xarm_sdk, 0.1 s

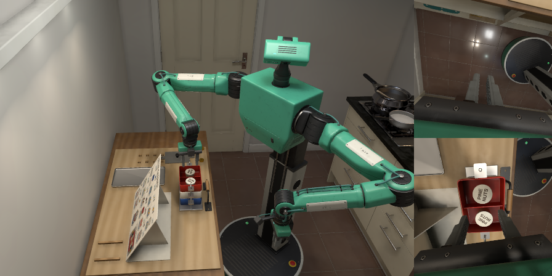R 419 -193 230, 0 0 -100, -89 45 0, 57. L 438 397 242, 0 0 -100, -55 -83 0, 14. Base. Camera 1185 878 1308, -52 -64 -57, -78 62 2
right.set_servo_cartesian([418.7, -192.9, 229.7, 180.0, -0.2, -117.0])
right.set_gripper_position(438)
left.set_servo_cartesian([438.4, 397.1, 241.7, -180.0, -0.1, -33.6])
left.set_gripper_position(108)
base.move(0.0, 0.0, 0.0)

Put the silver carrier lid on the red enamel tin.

right.set_servo_cartesian([407.1, -211.5, 226.1, 179.9, -0.2, -122.5])
left.set_servo_cartesian([438.5, 396.8, 241.9, -180.0, -0.1, -33.6])
